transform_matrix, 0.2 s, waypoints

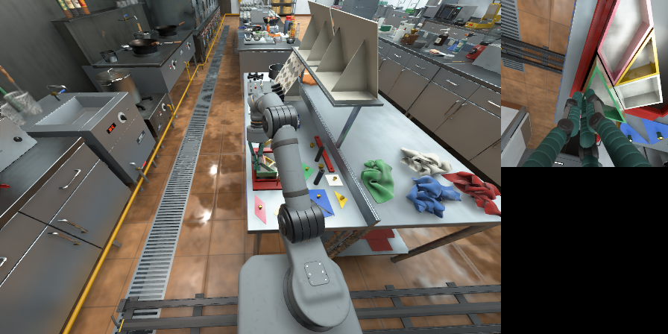R 555 116 902, -38 0 -92, 80 -49 -33, 8. Base. Camera 19 166 1511, 66 -2 -75, -3 -100 0
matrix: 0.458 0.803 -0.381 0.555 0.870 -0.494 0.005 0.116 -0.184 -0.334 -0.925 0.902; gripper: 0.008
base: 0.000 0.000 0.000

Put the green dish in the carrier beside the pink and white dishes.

matrix: 0.458 0.804 -0.379 0.555 0.869 -0.494 0.004 0.117 -0.184 -0.332 -0.925 0.885; gripper: 0.000
